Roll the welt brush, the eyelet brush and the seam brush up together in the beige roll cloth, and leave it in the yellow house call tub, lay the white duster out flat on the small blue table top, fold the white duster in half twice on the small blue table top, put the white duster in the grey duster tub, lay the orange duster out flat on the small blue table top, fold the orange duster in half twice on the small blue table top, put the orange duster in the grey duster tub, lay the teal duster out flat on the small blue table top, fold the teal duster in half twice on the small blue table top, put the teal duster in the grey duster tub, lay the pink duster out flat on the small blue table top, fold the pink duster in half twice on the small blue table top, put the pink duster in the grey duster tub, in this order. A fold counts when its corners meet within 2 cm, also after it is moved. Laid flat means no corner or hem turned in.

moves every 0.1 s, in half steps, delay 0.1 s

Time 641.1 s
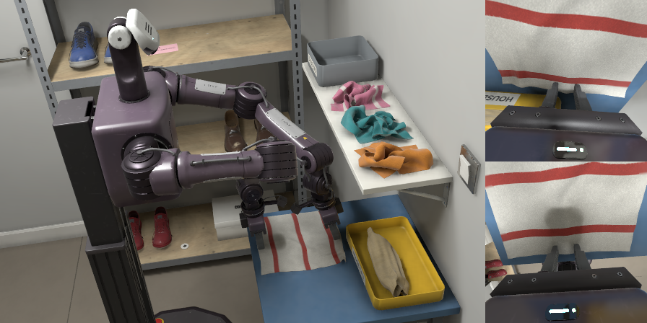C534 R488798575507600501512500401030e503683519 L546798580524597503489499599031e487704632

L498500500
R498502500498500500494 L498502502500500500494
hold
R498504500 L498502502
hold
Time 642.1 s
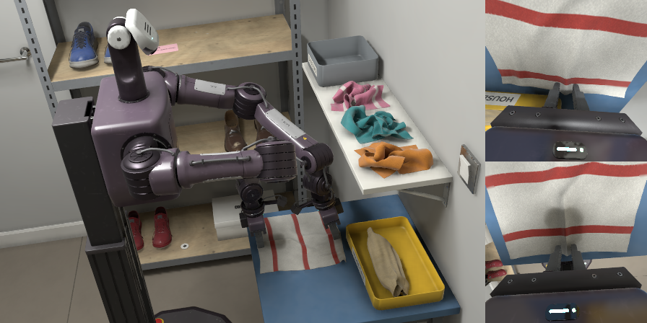C534 R488798575507600501512500401019e503683520 L546798580524597503489500599025e487704632

R498504500 L498502502500500500504
hold
R498502500
R498502500500500500493 L498504502500500500495
hold
L498502502500500500494
R498502500500500500504
hold
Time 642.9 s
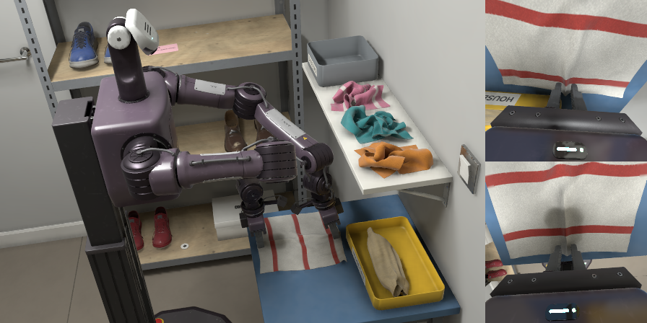C534 R488798575507600501512500401013e503683520 L546798580524597503489500599017e487704632

hold
R498504498500500500494 L498504504500500500494
R498502500500500500494 L498502504500500500494
R498502500498500500494 L498502502502500500495
R498502500498500500495 L498504502
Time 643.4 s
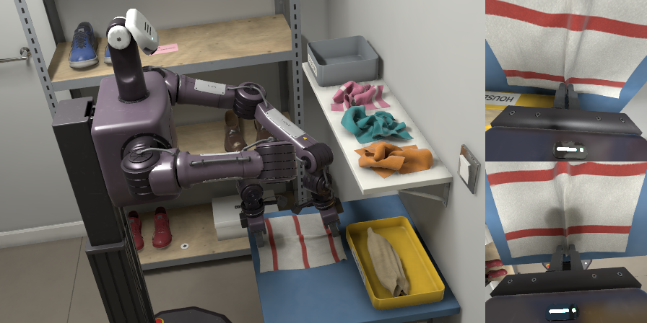C534 R488798575507600501512500401004e503683520 L546798580524597503489500599004e487704632

hold
R498504500
L498502502
R498502500
hold
L498504502
hold
L498502502
hold
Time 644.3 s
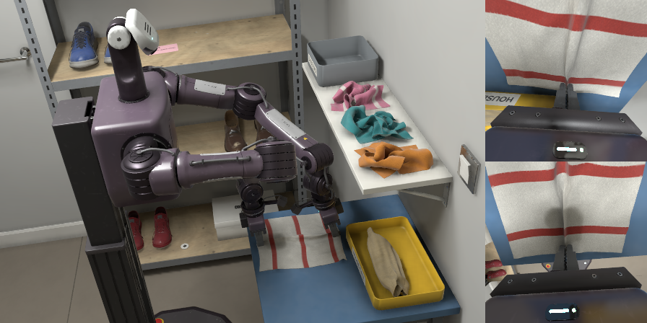C534 R488798575507600500512500401003e503683520 L546798580524597503489499599002e487704632

R498504500
hold
R498502500 L498504502
hold
hold
L498502502
hold
hold
R498504500 L498504502
hold
R498502500 L498502502
hold
hold
L498504502
hold
L498502502
R498504500
hold
R498502500 L498504502
hold
hold
L498502502
R498504500
hold
R498502500 L498504502
hold
hold
L498502502
hold
hold
R498504500
L498504502
R498502500
hold
L498502502
hold
hold
R498504500
hold
R498502500 L498504502
hold
hold
L498502502
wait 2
R494486499500498498500 L492486503
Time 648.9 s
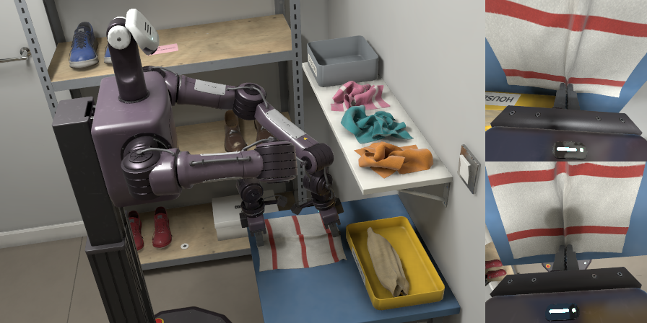C534 R488798575507600500512500401003e503683520 L546798580524597503489499599002e487704632

R488470499 L486470502498498498500
R482454498 L484454500
R478444499502500500500 L480444502
R476438499 L477438503
R477438503e496458498 L475436507e503470523
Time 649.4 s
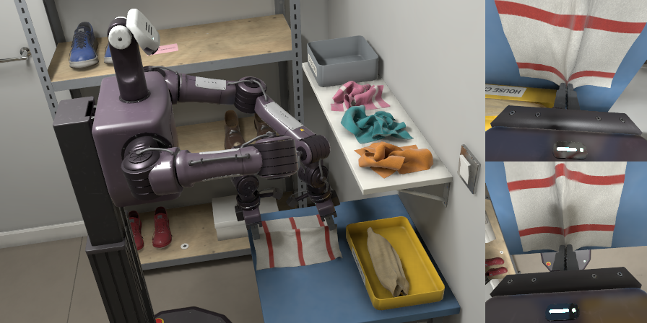C534 R484787575507600502512501401003e502676517 L543787580525597503488500599002e488699639

R479440506 L478438512e501468524
R479442510 L480442514e502470520
R482450514 L482450520e501464522
R485458522 L485456526e499458528
R484464536 L485464541e496452538
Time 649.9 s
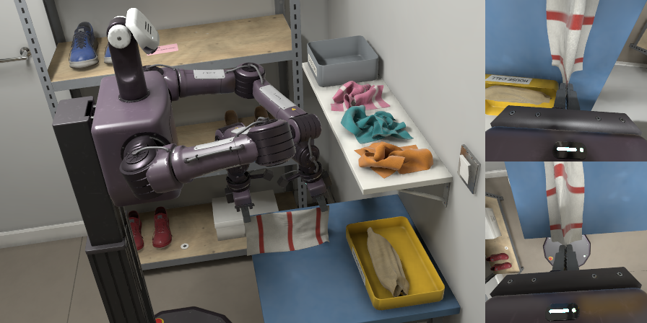C534 R479772577507600502512501401003e501666519 L537771584525597503488500599002e488689647

R484468550 L485468555e490458547
R485472561 L485472563e484460552
R486478565 L486478565e482464550
R488492565 L488490567e478482554
R490498565 L490498565
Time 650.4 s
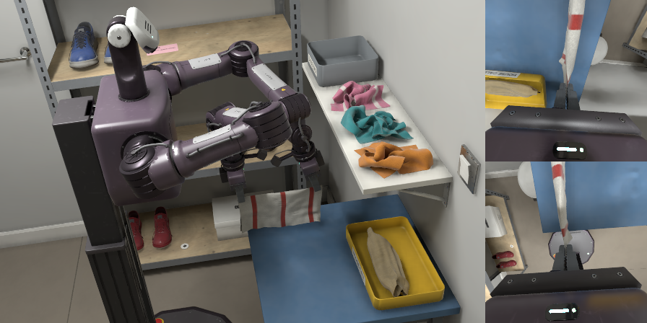C534 R476765593507600501512500401003e499664533 L534764600525597503488500599002e483679662

R490502569 L490504569
R489506575 L489506575
R489508575 L489506575
R488506567 L490506567
R490504547 L492506549e476500531
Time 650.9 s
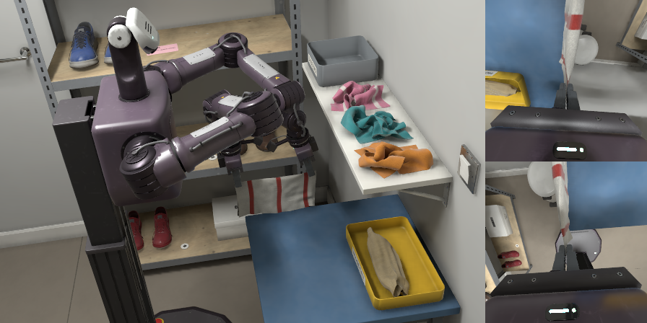C534 R473766613507600501512500401003e494668551 L532766620524597502488501599002e473680678

R494504530 L493504529e486494516
R499502512 L497500512e495498505
hold
hold
hold
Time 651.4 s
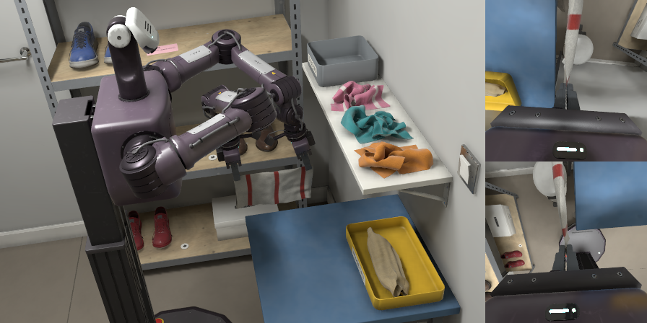C534 R473767619507600501512500401003e492668555 L531767626524597503488500599002e471680680

hold
hold
hold
L498498496
hold
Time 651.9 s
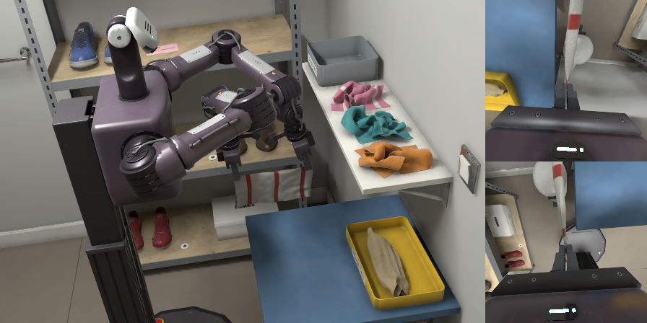C534 R473767619507600501512500401003e492668555 L531767627524597503488500599002e471680680

hold
L496498498
hold
L498498498
hold
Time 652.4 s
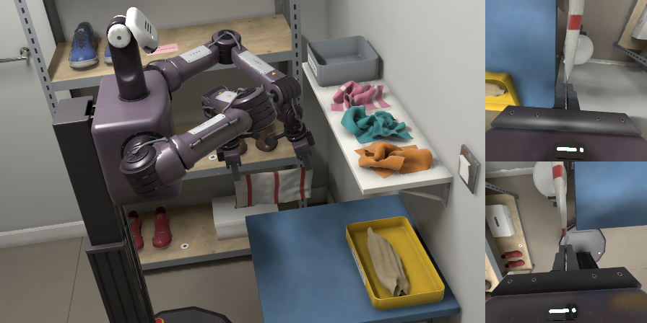C534 R473767619507600501512500401003e492668555 L531767626524597503488500599002e471680680

hold
hold
hold
hold
hold
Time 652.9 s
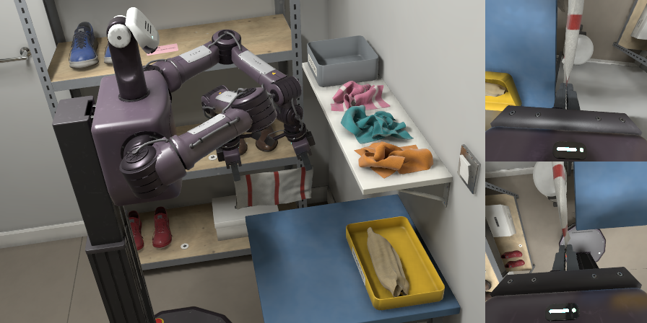C534 R473767619507600501512500401003e492668555 L531767626524597503488500599002e471680680

R496502498 L498500498
R498516498502500500500 L498514498502500500500
R498532496506500501500 L498532496504500500500
R500552496512500501500 L498552496506500501500
R500566496516500502500 L501566494508498501500
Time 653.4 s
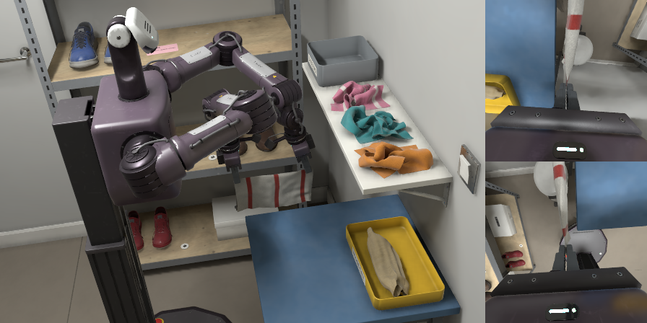C534 R472772619507600504512504401003e494673553 L531772626524597504488498599002e473683678

R501566492518500502500 L501564492510498501500
R499558490518498502500e518534468 L499556490510498501500
R500548482520498502500e519528460 L498546482512498499500
R501538474520498500500 L499538474512498499500
R502526466514500502500 L502526464508498501500
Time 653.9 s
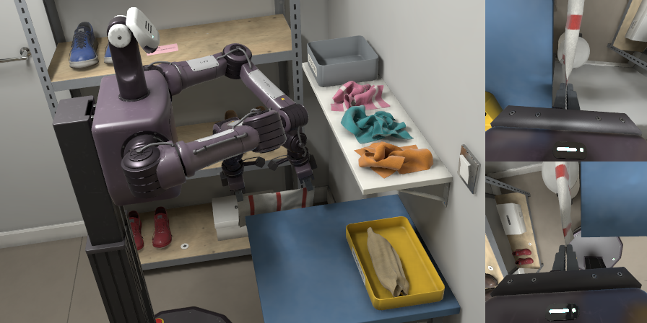C534 R473789616504598521513520403003e499682543 L531788623523596514486489598002e480691667

R503514460 L503516460e522510454
R503508456502500500500 L501508458
R501508456 L501506456
R503506454 L503506454
R504504452502500500500 L504504452
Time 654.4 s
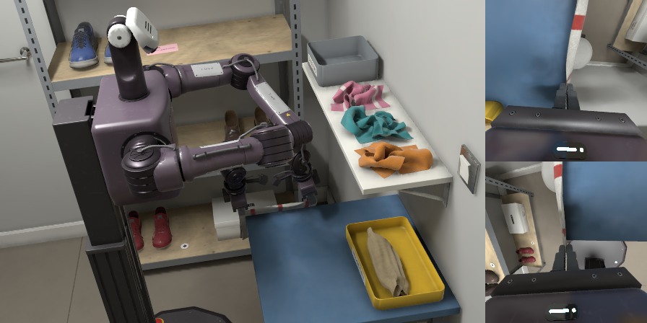C534 R474793605504597526513525404003e502682532 L532792612522596517485486598002e485694656

R506504452 L504502452
R503504454 L504502452
R503502454e502488464 L503502454
R503502454 L501502456e509504455
R503502456 L503502458e507502457
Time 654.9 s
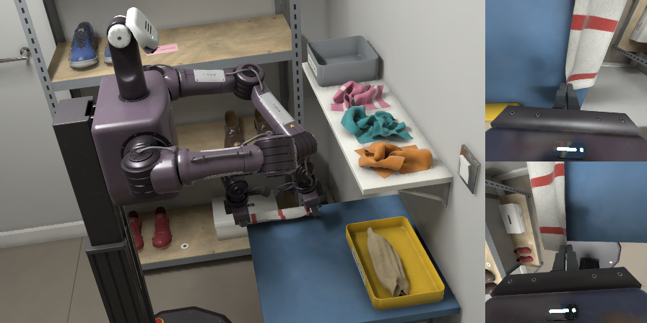C534 R476794592504596527513526404003e503680521 L534794599522596517485486598002e487696645

R503504458e500510450 L503502458
R503504458e499522439 L501504456498500500500
R503506456e494526433 L503504456496500500500
R503504454e490524430 L503504456494502499500e498506480
R503504456e482524431 L503504456494502499500e500506468
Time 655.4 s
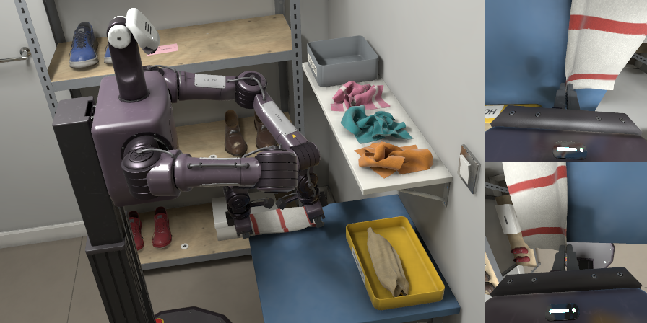C534 R477795580504596527513526404003e501685504 L535795587522596515485488598002e488698635

R503504460e481522435 L503502460494502499500
R502504464e479524441 L502502464492502497500
R501504474e483518458 L501502474
R500502484e485516472 L500502484496500500500
L499500494
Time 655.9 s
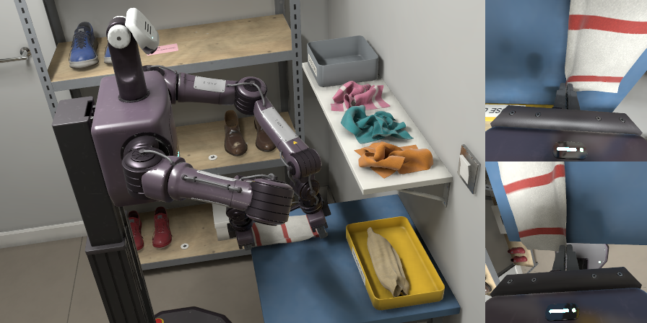C534 R479797570504596527513526404003e496690490 L537796577523597509487494599002e488699630

hold
hold
hold
hold
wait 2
R500500504 L498500504
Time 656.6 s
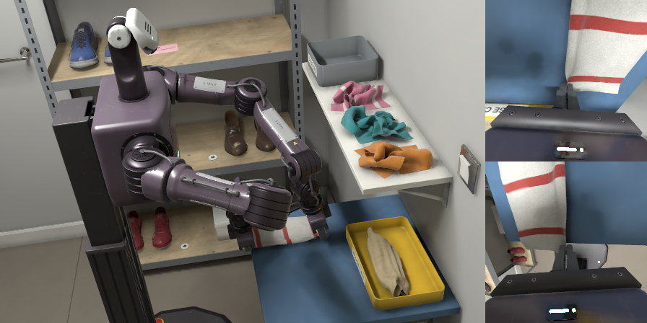C534 R479797569504596527513526404003e496691490 L537796576523597509487494599002e488699630

hold
R498498502
L498498504
hold
R498500502500500500505 L498498502500500500510
L498500500500500500506
